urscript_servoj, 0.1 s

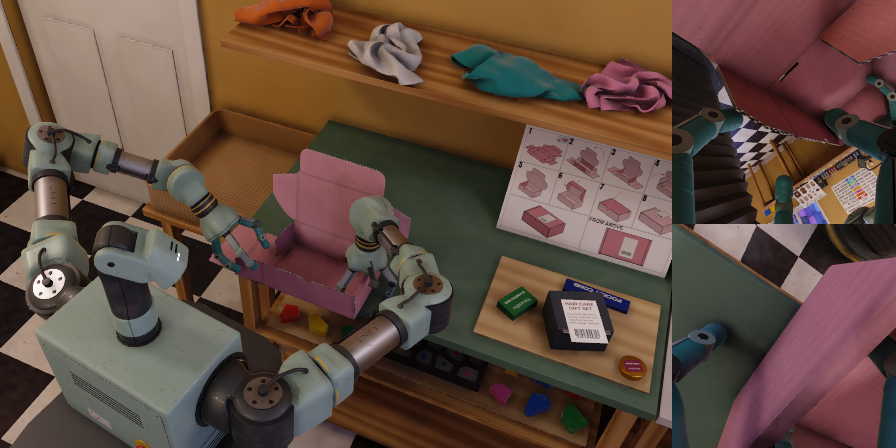R joints 86 21 -94 77 119 -99 -13, 568 -99 16, -1 4 -100, -17 98 4, 112, tips 0 -64 147, 56 32 147, -56 32 147. L joints 108 53 -124 115 -67 38 20, 450 136 85, 8 -66 -74, 98 -7 17, 82, tips 0 49 147, 42 -24 147, -42 -24 146. Torso joints 242. Base. Camera -377 -585 1237, 62 37 -69, 52 -85 2
servoj([1.5022, 0.3740, -1.6352, 1.3507, 2.0854, -1.7325, -0.2321]) # right
rq_move(54) # right
set_thumb([0.000, -0.064, 0.147]) # right
set_index([0.056, 0.032, 0.147]) # right
set_middle([-0.056, 0.032, 0.147]) # right
servoj([1.8898, 0.9309, -2.1724, 2.0142, -1.1624, 0.6606, 0.3418]) # left
rq_move(109) # left
set_thumb([0.000, 0.049, 0.147]) # left
set_index([0.042, -0.024, 0.147]) # left
set_middle([-0.042, -0.024, 0.146]) # left
set_torso([0.242])
set_base([0.000, 0.000, 0.0000])

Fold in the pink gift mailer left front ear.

servoj([1.4719, 0.3713, -1.6460, 1.3508, 2.0476, -1.7144, -0.2394]) # right
rq_move(51) # right
set_thumb([0.000, -0.063, 0.147]) # right
set_index([0.062, 0.032, 0.147]) # right
set_middle([-0.056, 0.028, 0.147]) # right
servoj([1.8331, 0.8669, -2.1080, 1.8808, -1.1014, 0.7186, 0.2556]) # left
set_thumb([0.000, 0.048, 0.147]) # left
set_index([0.042, -0.025, 0.147]) # left
set_middle([-0.043, -0.024, 0.146]) # left
set_base([0.000, 0.000, -0.0001])
